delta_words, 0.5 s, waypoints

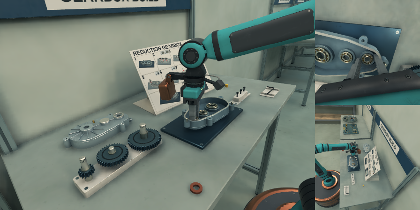R 106 329 584, 0 100 0, -42 0 -91, 39. Camera 382, -4 42 91, 100 8 0

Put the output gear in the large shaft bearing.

R left 38 up 56 near 22 tipaway 4 ccw 4 tipleft 9
